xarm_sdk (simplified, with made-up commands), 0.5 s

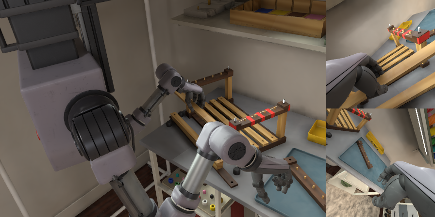R 421 -341 273, 7 -37 -93, 98 18 0, 42, tips 15 18 124, 23 75 126, 5 75 126, -11 40 66, -27 38 59. L 513 245 192, 5 -7 -100, -100 0 -5, 25, tips 15 -26 124, 22 -66 125, 5 -66 125, -12 -66 122, -31 -61 110. Base. Camera -13 -759 924, 29 79 -54, 91 -41 -11
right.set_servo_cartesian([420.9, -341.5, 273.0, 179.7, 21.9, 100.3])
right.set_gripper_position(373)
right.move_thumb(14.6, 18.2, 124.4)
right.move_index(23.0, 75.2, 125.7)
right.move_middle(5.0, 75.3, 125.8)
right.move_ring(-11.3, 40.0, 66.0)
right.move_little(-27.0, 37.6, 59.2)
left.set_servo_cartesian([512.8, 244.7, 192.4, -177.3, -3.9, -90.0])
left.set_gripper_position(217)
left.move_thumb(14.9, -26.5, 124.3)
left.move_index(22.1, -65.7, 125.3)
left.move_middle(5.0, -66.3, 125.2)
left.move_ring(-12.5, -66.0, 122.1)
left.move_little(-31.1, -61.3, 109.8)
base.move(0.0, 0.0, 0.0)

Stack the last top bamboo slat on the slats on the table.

right.set_servo_cartesian([421.0, -341.4, 273.0, 179.7, 21.9, 100.3])
right.move_index(23.5, 75.2, 125.7)
right.move_ring(-11.4, 40.4, 66.2)
right.move_little(-27.4, 37.9, 59.5)
left.set_servo_cartesian([496.6, 244.6, 88.6, -177.2, -3.6, -90.0])
left.set_gripper_position(88)
left.move_thumb(17.8, -52.7, 115.4)
left.move_index(21.2, -51.8, 121.3)
left.move_middle(5.0, -60.0, 122.2)
left.move_ring(-12.5, -61.7, 121.0)
base.move(-0.2, 0.1, 0.0)
